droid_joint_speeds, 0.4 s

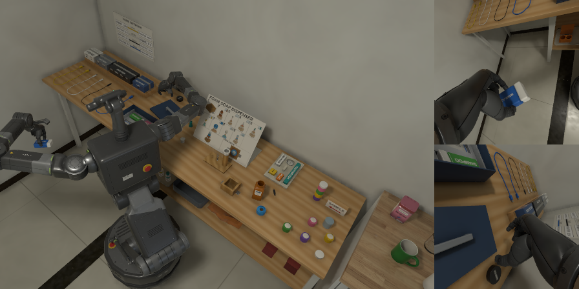R joints 64 68 -55 68 91 -58 -54, 553 -535 104, 15 -28 -95, 76 65 -7, 44, tips 16 6 124, 15 87 126, 6 43 74, -10 40 66, -22 39 59. L joints 114 57 -117 96 97 -56 8, 502 290 138, -22 12 -97, -84 47 25, 28, tips 15 -17 124, 15 -74 125, 6 -45 63, -10 -43 56, -22 -42 51. Torso joints 272. Base. Camera -1010 319 1482, 52 -46 -72, -60 -80 8

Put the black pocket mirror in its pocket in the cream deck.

[-0.07, -0.05, -0.21, -0.36, -0.71, 0.66, 0.89, 0.54, 0.000, 0.000, 0.000, 0.000, 0.000, 0.000, 0.000, 0.000, 0.000, 0.000, 0.000, 0.000, 0.000, 0.000, 0.000, 0.00, 0.00, 0.00, 0.00, 0.00, 0.00, 0.00, 0.87, 0.000, 0.000, 0.000, 0.000, 0.000, 0.000, 0.000, 0.000, 0.000, 0.000, 0.000, 0.000, 0.000, 0.000, 0.000, -0.001, 0.000, 0.000, 0.000]
